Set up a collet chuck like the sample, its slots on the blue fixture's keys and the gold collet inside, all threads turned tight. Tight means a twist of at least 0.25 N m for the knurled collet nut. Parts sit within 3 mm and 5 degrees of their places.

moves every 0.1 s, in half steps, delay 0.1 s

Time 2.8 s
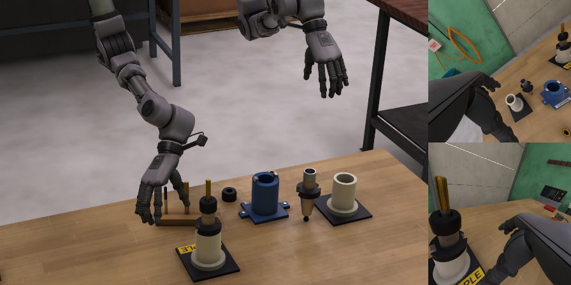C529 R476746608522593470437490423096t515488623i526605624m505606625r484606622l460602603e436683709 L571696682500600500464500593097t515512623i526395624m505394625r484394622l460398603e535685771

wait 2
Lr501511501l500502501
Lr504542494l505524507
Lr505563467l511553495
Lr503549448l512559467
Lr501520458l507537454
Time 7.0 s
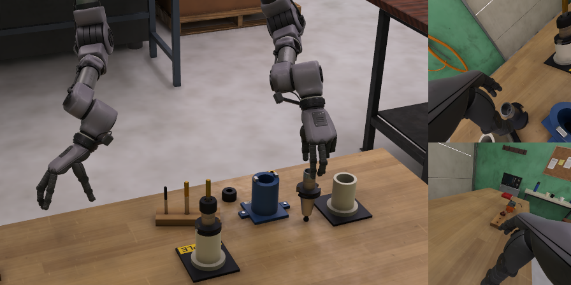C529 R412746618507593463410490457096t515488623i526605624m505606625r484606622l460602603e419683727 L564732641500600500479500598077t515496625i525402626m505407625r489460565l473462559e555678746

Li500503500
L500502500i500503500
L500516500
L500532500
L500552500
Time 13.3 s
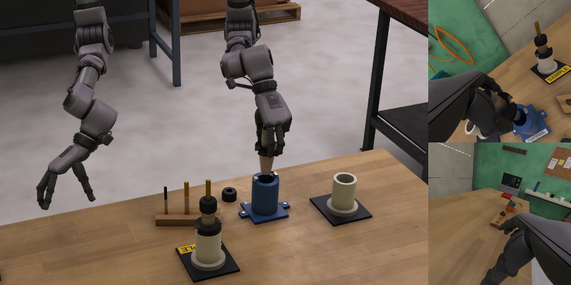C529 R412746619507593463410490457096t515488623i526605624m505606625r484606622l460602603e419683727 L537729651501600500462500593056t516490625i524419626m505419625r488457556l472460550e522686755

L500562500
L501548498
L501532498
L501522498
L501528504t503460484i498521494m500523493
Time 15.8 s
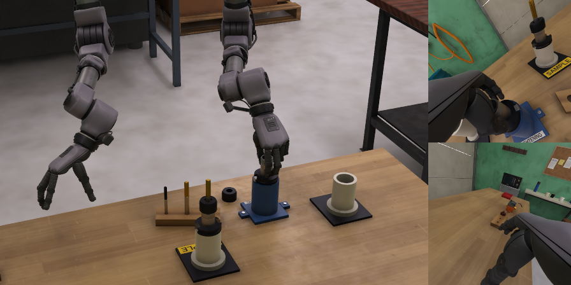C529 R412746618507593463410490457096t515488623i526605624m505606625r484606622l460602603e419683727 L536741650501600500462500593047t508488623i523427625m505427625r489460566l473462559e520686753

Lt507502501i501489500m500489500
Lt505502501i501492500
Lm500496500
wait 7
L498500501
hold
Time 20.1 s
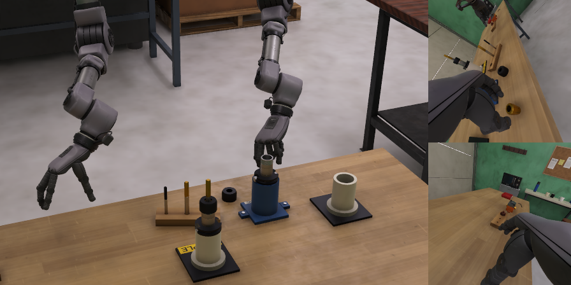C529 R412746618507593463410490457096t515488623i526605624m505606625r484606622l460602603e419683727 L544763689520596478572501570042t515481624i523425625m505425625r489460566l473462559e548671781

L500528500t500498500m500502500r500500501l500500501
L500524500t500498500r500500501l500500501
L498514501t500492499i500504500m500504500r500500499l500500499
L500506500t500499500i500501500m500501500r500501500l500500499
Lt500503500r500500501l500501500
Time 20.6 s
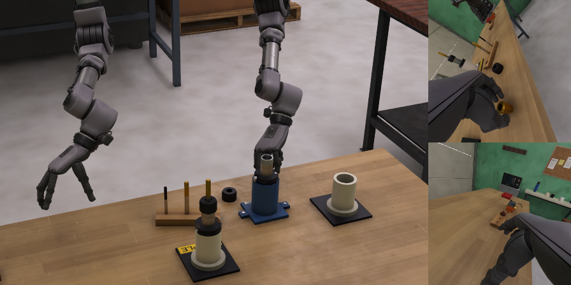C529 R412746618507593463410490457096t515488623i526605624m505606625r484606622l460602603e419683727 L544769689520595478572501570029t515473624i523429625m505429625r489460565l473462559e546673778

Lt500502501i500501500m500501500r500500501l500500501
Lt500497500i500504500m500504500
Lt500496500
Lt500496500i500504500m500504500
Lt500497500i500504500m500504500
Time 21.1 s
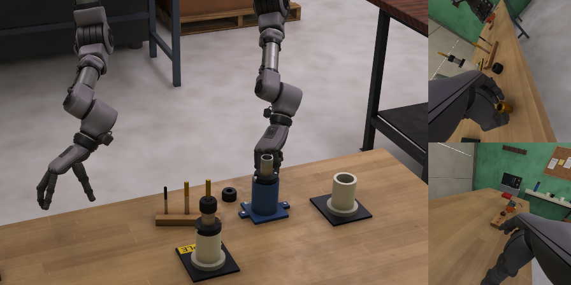C529 R412746618507593463410490457096t515488623i526605624m505606625r484606622l460602603e419683727 L544769689520595478572501570026t515473624i522433625m505432625r489460566l473462560e546673778

Lt500497500i500504500m500504500
Lt500496500i500505500m500504500
Lt500501500i500505500m500505500
Lt500497499i500501499m500501499
Lt501489497i500503498m500503498r500500498l500500498
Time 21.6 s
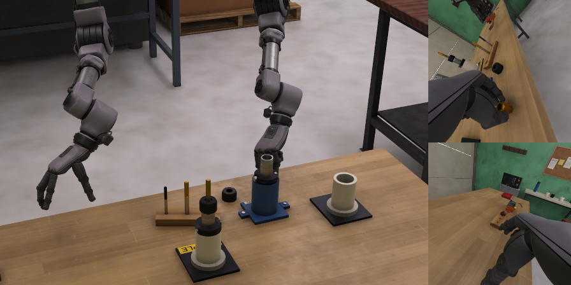C529 R412746618507593463410490457096t515488623i526605624m505606625r484606622l460602603e419683727 L544769689520595478572501570020t515472625i522438626m505438625r489460566l473462560e546673778

Lt502482495i500505498m500505498r500500497
Li499507498m500507497r500500497l500500497
Li499508498m500508497r500500497
Li499509498r500500497l500500498
Lr500500497l500500498
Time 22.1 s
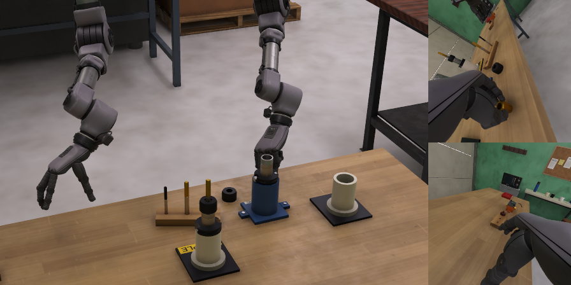C529 R412746618507593463410490457096t515488623i526605624m505606625r484606622l460602603e419683727 L544769689520595478572501570017t516469624i522437625m505437625r489460562l473462556e546673778

Lr500500497l500500498
hold
L500498500t501485495r500499497l500499498
L500482500502502499500
L499460498
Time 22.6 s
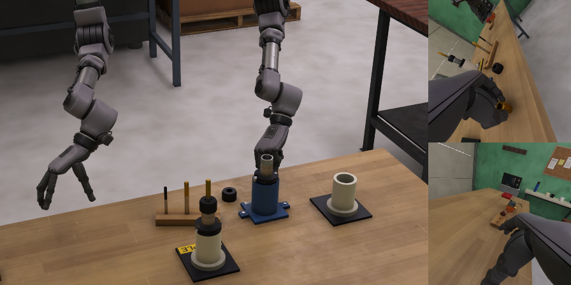C529 R412746618507593463410490457096t515488623i526605624m505606625r484606622l460602603e419683727 L544768689520596478572501570017t515469624i522438625m505437625r488459557l473462553e547672779

L499430490500506500500r500499499l500499498
L496410476500510500500
L492396461500514500500
L489400449500516500500
L486406440500516500500
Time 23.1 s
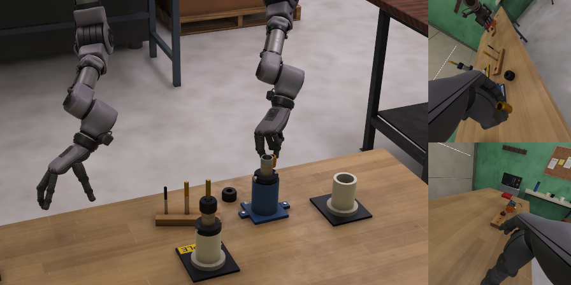C529 R412746618507593463410490457096t515488623i526605624m505606625r484606622l460602603e419683727 L543748683518596477577501564017t515469624i522438625m505437625r488458556l472461551e558666780

L486410429500516500500
L483416422501516502500
L483424420501514502500
L482436418498512501500
L483454426498510501500
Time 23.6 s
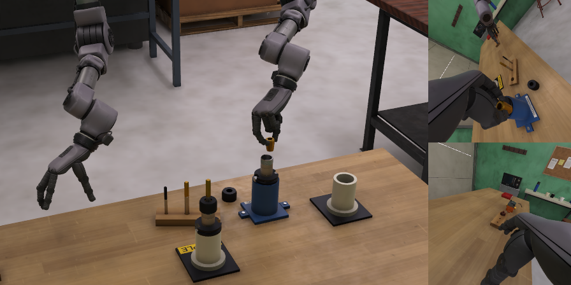C529 R412746618507593463410490457096t515488623i526605624m505606625r484606622l460602603e419683727 L539726664515596475585501553017t515469624i522438625m505437625r488458556l472461551e566667764

L485480442500508500500
L489498457500506500500
L494506477
hold
hold
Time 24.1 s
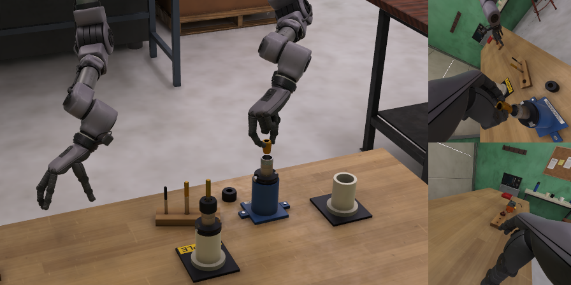C529 R412746618507593463410490457096t515488623i526605624m505606625r484606622l460602603e419683727 L536723652513596474588501548017t515469624i522438625m505437625r488458556l472461551e561673754

L500500500
L500502500501500502500
L504512499505500505500
L506520498508500506500
L505526497508500506500
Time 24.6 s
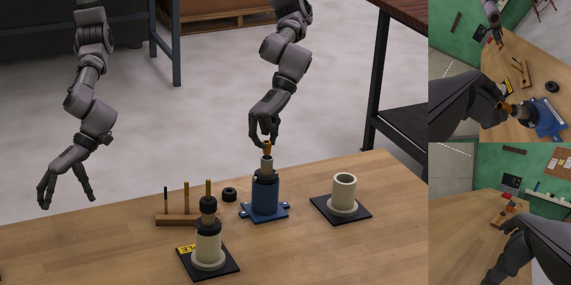C529 R412746619507593463410490457096t515488623i526605624m505606625r484606622l460602603e419683727 L537724652511596476588502548017t515469624i522438625m505437625r488458556l472461551e562673753

L502526499
L500526500
L500522500
L500514500
hold
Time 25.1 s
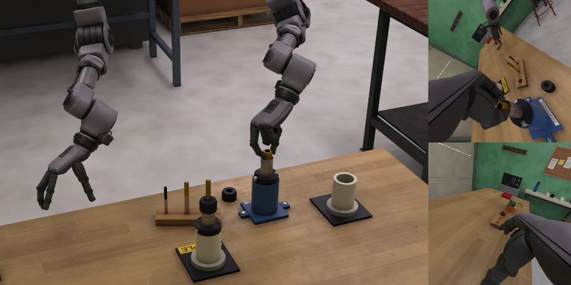C529 R412746619507593463410490457096t515488623i526605624m505606625r484606622l460602603e419683727 L537731652509597478588503548017t515469624i522438625m505437625r488458556l472461551e559675752

hold
L501502502t500489497i500506498m500506498r500499500l500499500
Lt500496499i500502499m500502499
Lt500501500i500499500m500499500r500501500l500501500
Lr500501500l500501500
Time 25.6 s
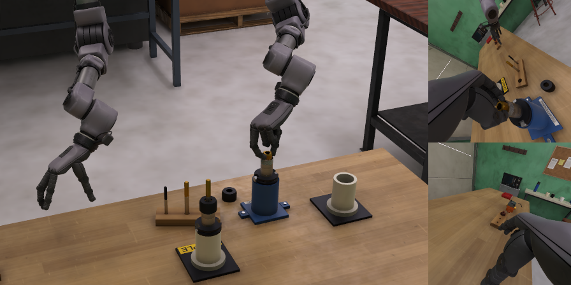C529 R412746618507593463410490457096t515488623i526605624m505606625r484606622l460602603e419683727 L537731652509597478588503548019t515470624i522437625m505436625r488458556l472460551e559675752

Li500499500m500499500
Lt501500500i500499500m500499500
Lt500503500i500496500m500497500
Lt500507500i501491500m500494500r500501503l500501502
Lt500506500i501491500m500495500r500501505l500501505
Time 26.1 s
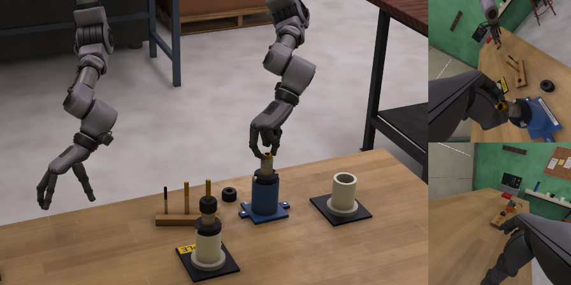C529 R412746618507593463410490457096t515488623i526605624m505606625r484606622l460602603e419683727 L537731652509597478588502548027t515474624i522432625m505432625r488459557l473461552e559675752

Lt500503500i500496500r500500506
Lr500501506l500501505
Li500502500l500501504
Lr500501503
hold
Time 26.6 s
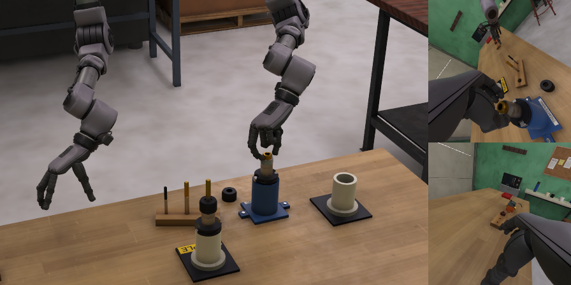C529 R412746618507593463410490457096t515488623i526605624m505606625r484606622l460602603e419683727 L537731652509597478588502548033t515477624i523429625m505429625r489460565l473463559e559675752

hold
L500484500
L496468499500502500500
L474460495500510500500
L443466488498520501500
L417480485498528499500t500496500i500502500m500502500
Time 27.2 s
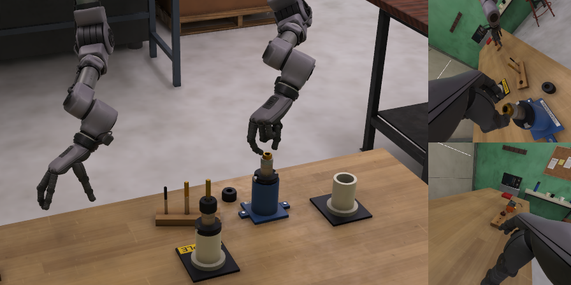C529 R413746619507593463410490457096t515488623i526605624m505606625r484606622l460602603e419683727 L534725652508597478590502544033t515477624i523429625m505429625r489460566l473463559e557676750

L405494484498532499500t500499500i500501500m500501500
L405506484498534499500t500497500i500502500m500502500
L409512483498536499500t500501500i500500501m500501500
L411516482498536499500i500499500m500499500
L409520483498536501500i500500499m500499500
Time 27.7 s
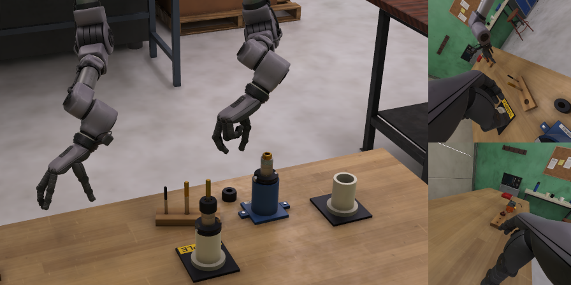C529 R413746619507593463410490457096t515488623i526605624m505606625r484606622l460602603e419683727 L510725647502596473599502515029t515475624i522431626m505431625r489460566l473463559e529686739

L413528486498534501500i500500499
L413534486498534499500
L424538487498530499500
L441540489498524499500t500499500m500501500
L463542493498518501500t500498500
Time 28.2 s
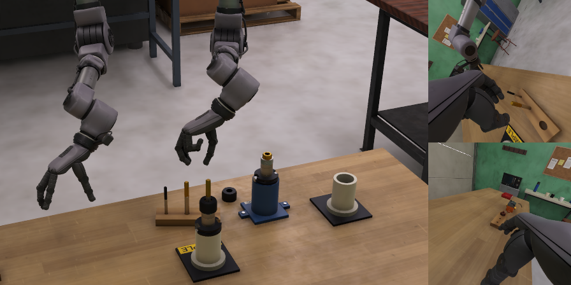C529 R412746618507593463410489457096t515488623i526605624m505606625r484606622l460602603e419683727 L488733643495596472599501486031t515476624i522431625m505430625r489460566l473463559e508686728

L481536497498512501500t500491499i500503500m500504499r500499498l500499499
L493522498t500501500i500498500m500501500r500499500l500499500
Lt500503500i500500501m500499500r500500501l500500501
L500500500
Li500501500
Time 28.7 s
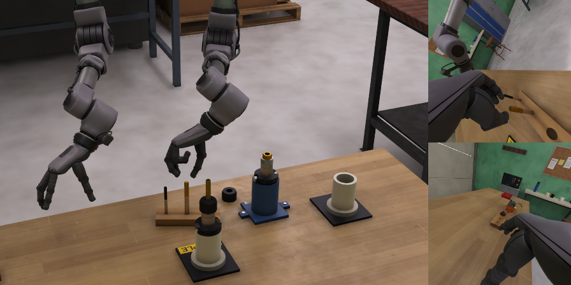C529 R412746618507593463410490457096t515488623i526605624m505606625r484606622l460602603e419683727 L484739642493595471598501479029t515475624i523430625m505432625r489460566l473462560e507685726

L501502502
L500512500
L500524500t500499500i500502500m500501500
L500532500t500500501i500499500m500501500
L500536500t500495500i500502500m500502500r500500499l500500499
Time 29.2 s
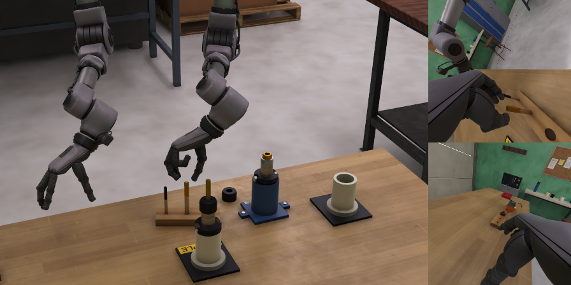C529 R412746618507593463410490457096t515488623i526605624m505606625r484606622l460602603e419683727 L484744642493596471598501479029t515475624i522432625m505432625r489460566l473463560e507685726

L502534499t500499500i500501500m500501500r500499500
L502528499t500497500i500503500m500503500r500500501
L500516500t500497500i500501500m500501500r500501500
Lt500492498i500502499m500503499r500500498l500500499
L500500500t500501500i500499500m500499500r500500499l500500501
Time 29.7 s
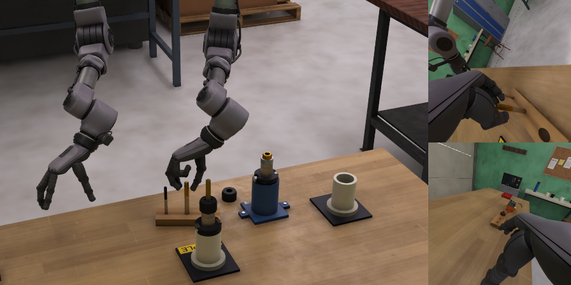C529 R412746618507593463410490457096t515488623i526605624m505606625r484606622l460602603e419683727 L484749642493596471598501479021t515470624i522434625m505434625r489460566l473463559e507685725

Lt500498500i500502500m500502500l500499500
Lt500503501i500499501m500500501r500500501l500500501
Lt500498500i500503500m500504500
Lt500497500i500504500m500504500
Lt500496500i500505500m500505500
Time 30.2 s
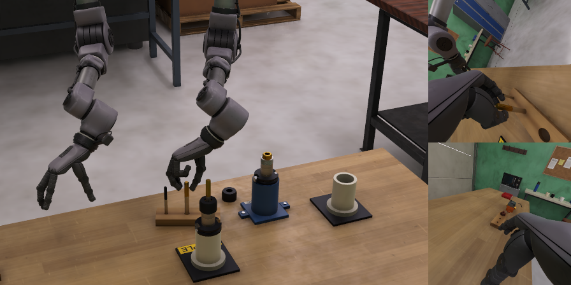C529 R412746618507593463410490457096t515488623i526605624m505606625r484606622l460602603e419683727 L484749642493596471598501479017t515468624i522437625m505438625r489460566l473462560e507685725

Lt500497500i500504500m500504500
Lt500497500i500505500m500505500
Lt500497500i500505500m500505500
Lt500497500i500505500m500505500
Lt500501500i500500499m500505500
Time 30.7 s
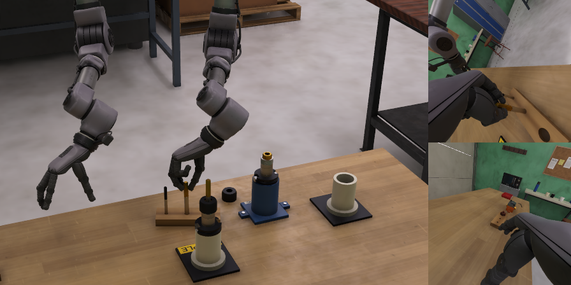C529 R412746618507593463410490457096t515488623i526605624m505606625r484606622l460602603e419683727 L484749642493595471598501479007t515465625i521443626m505445625r489460566l473463560e507685725

Lt500498499i500502499m500501499
Lt501493498i500503499m500501499r500500499l500500499
Lt501490497i500505499m500502498r500500497l500500497
hold
Lr500500497l500500497
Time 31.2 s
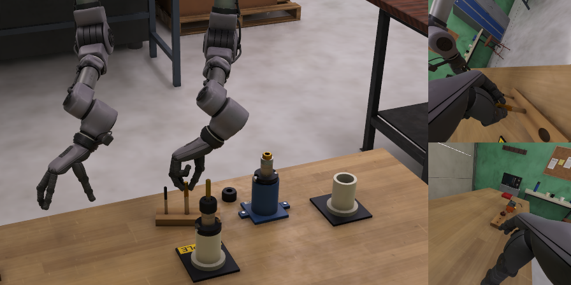C529 R412746618507593463410490457096t515488623i526605624m505606625r484606622l460602603e419683727 L484749642493596471598501479005t515464624i521443625m505446625r489460563l473462557e507685725

Lr500500497l500500498
Li500505498l500500498
Lm500503498r500500497l500500498
Li500506498l500499498
L500498500t500491498r500499497l500499498
L500484500l500499498
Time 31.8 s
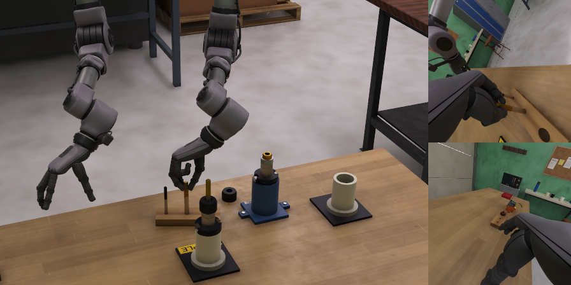C529 R412746619507593463410490457096t515488623i526605624m505606625r484606622l460602603e419683727 L484749642493596471598501479005t515464624i521443625m505446625r489460559l473462554e507685725

L500466500t501491497r500499498l500499498
L502450499500496500500m500504499r500499499
L506436500500490500500t501491497r500499499l500499499
L522422505502482499500t501490497i499507498m500505498r500499499l500499499
L537412509502476499500r500499499
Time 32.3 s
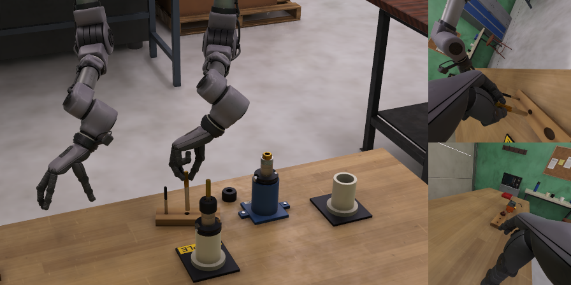C529 R412746618507593463410490457096t515488623i526605624m505606625r484606622l460602603e419683727 L485738642494595471599501484005t515464624i521443625m505446625r488458556l472460551e507686729

L556410510500472500500
L565414512500470500500t502489497m500504498
L574422514500468500500
L580426514500466500500
L587434514500466500500
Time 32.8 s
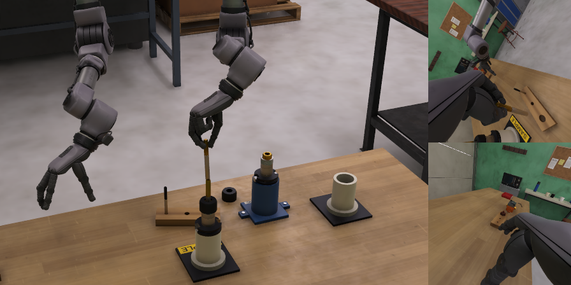C529 R412746618507593463410490457096t515488623i526605624m505606625r484606622l460602603e419683727 L501716645502596470599501511004t515464624i521443626m505446625r488457555l472460551e524687737

L588440514500468500500
L591446515500468500500
L593450517500470500500
L589460516501474502500
L578474513501478502500
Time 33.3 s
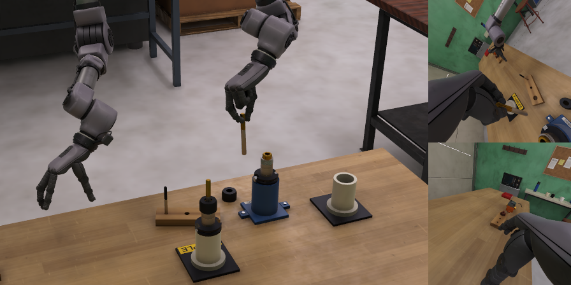C529 R412746619507593463410490457096t515488623i526605624m505606625r484606622l460602603e419683727 L525701650511595472593501538004t515464624i521443626m505446625r488457555l472460551e564672747

L561492511500484500500
L541506508500490500500
L522508505
hold
hold
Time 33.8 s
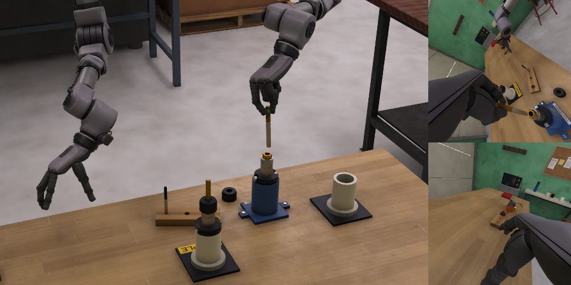C529 R412746619507593463410490457096t515488623i526605624m505606625r484606622l460602603e419683727 L537700652513596474588501547004t515464624i521443626m505446625r488457555l472460551e581656750

hold
L501508498502500501500
L501516496503498505500
L501518496504498507500
L501518498504500507500
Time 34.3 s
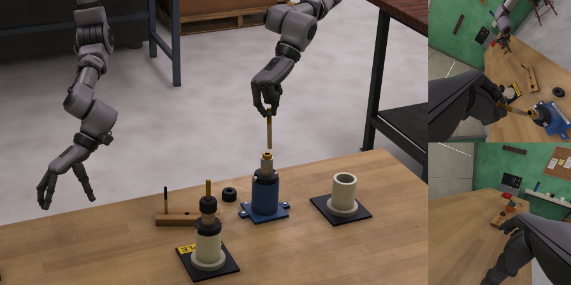C529 R412746618507593463410490457096t515488623i526605624m505606625r484606622l460602603e419683727 L537702652510596476588503548004t515464624i521443626m505446625r488457555l472460551e580658750

L502510499
hold
hold
L500500500
L500502500
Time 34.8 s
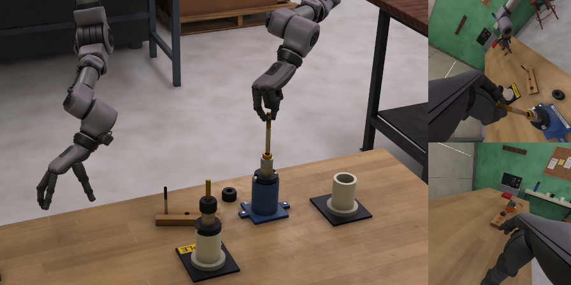C529 R412746619507593463410490457096t515488623i526605624m505606625r484606622l460602603e419683727 L537704652508597477588504548004t515464624i521443626m505446625r488457555l472460551e579658750

L502508499502500501500
L502514501503500503500
L502516501
L501518502
L500526500
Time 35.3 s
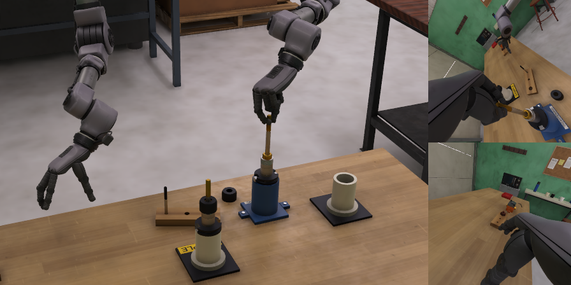C529 R412746619507593463410490457096t515488623i526605624m505606625r484606622l460602603e419683727 L537707652507597478588505548004t515464624i521443626m505446625r488457555l472460551e578660750

L499536498
L500542500
L498544501
L500538500
L500528500
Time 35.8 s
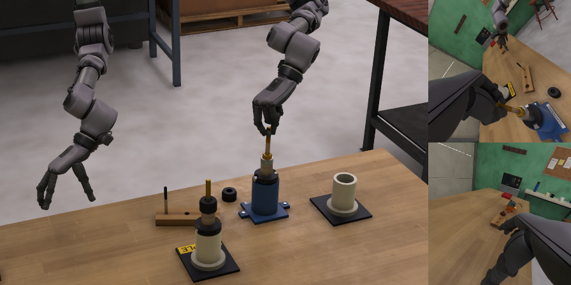C529 R412746619507593463410490457096t515488623i526605624m505606625r484606622l460602603e419683727 L537717652506597478588505548004t515464624i521443626m505446625r488457555l472460551e569667751

L500514500
hold
hold
hold
Lt500495498i500504498m500501499
Lt499500500i500501500m500501500
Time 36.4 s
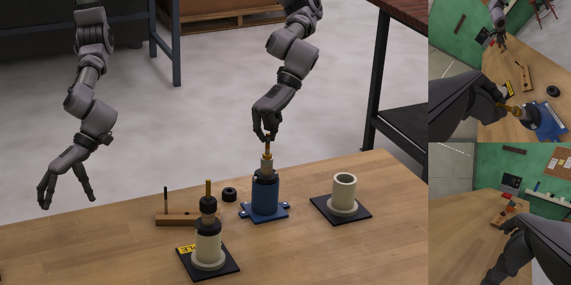C529 R412746618507593463410490457096t515488623i526605624m505606625r484606622l460602603e419683727 L537719652507597478588505548005t515464624i521443626m505446625r488457555l472460551e568669752

Lt500501500i500499500m500499500
Li500499500
Lt501500500i500499500m500499500
L500502500t500501500i500498500m500498500
Lt500505500i501494500m500494500r500500501
Lt500507500i501493500m500491500r500502505l500501504
Lt500504500i500495500r500503506l501502506
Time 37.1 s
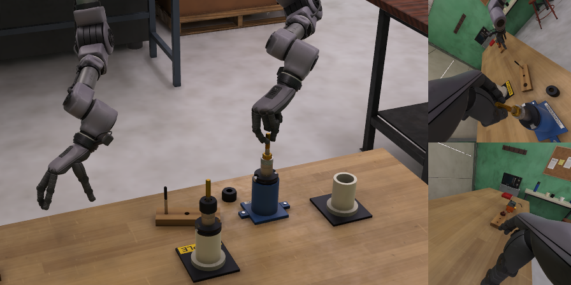C529 R412746618507593463410490457096t515488623i526605624m505606625r484606622l460602603e419683727 L537720652507597478588505548014t515468624i522438626m505441625r488457556l472460551e568669752

Lr500502507l501502506
Lr500501505l500501504
Li500501500r500500504l500500503
Ll500500502
hold
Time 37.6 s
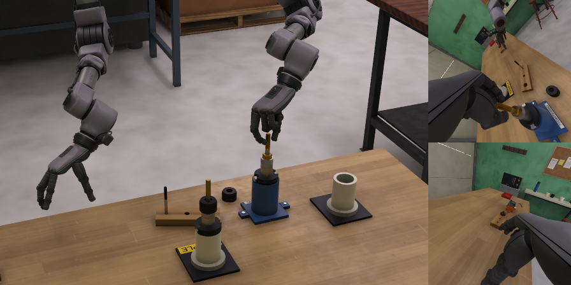C529 R412746618507593463410490457096t515488623i526605624m505606625r484606622l460602603e419683727 L537720652507597478588505548021t515471624i522436626m505435625r489460566l473462559e568669752

hold
L502484499t500501500i500498500m500499500
L501468502
L490464509501496502500t500503500i500497500m500497500
L474476517503490503500t500501500i500499500m500499500
L458512528505482505500t500504500i500496500m500496500
